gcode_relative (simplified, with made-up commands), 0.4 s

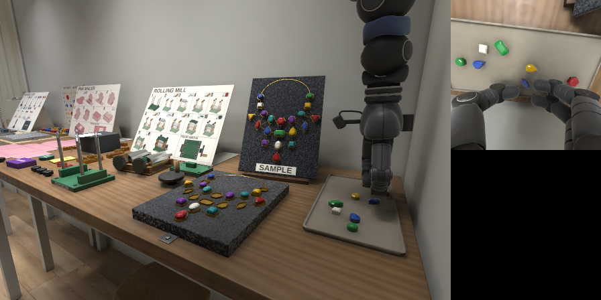R -156 -924 36, -5 -3 -100, 51 -86 0, 20, tips 0 -22 159, 15 20 160, -15 21 160. Base. Camera -388 -424 228, 84 -50 -23, -51 -86 -1

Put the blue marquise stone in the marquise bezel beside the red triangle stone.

G91 G1 X-0.2 Y-0.2 Z-3.1 A-0.2 B0.2 C-0.2 S20.2
